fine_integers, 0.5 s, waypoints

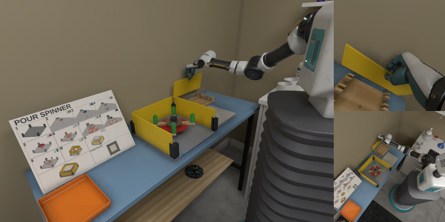R 559 -651 179, 24 -14 -96, 84 -47 28, 0, tips 16 39 124, 24 55 125, 6 54 125, -10 43 56, -22 42 51. Base. Camera 303 660 573, 28 -85 -44, -96 -29 -5
55941,-65145,17893,24936,14635,2011,38,1561,3915,12427,2429,5458,12500,637,5449,12519,-993,4322,5585,-2200,4178,5098,0,0,0

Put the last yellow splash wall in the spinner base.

53402,-59872,25534,25063,14696,1796,0,1729,5330,11920,2264,4787,12246,537,4827,12169,-1005,4262,5600,-2148,4141,5098,1,-4,0
